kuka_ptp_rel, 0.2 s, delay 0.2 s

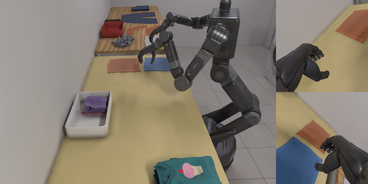R joints 52 52 -47 118 53 -72 29, 477 -183 182, 8 4 -100, 90 43 9, 51, tips 15 14 124, 21 79 126, 4 80 125, -12 80 122, -28 82 109. L joints 27 14 -15 131 4 -111 26, 441 189 184, 10 1 -99, -99 -12 -10, 50, tips 15 -15 124, 21 -79 125, 4 -79 125, -12 -79 122, -28 -82 109. Torso joints 303. Base. Camera 16 1527 823, 29 -79 -53, -94 -33 -3

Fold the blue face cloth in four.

R: PTP_REL {A1 0.17, A2 -0.28, A3 -0.13, A4 0.05, A5 -0.22, A6 -0.31, A7 0.19}
L: PTP_REL {A1 -0.17, A2 0.14, A3 0.35, A4 0.05, A5 0.27, A6 0.16, A7 -0.10}
L: GRIP(49.9)
SET_base({forward 6.4, left -42.1, turn_left 0.01})
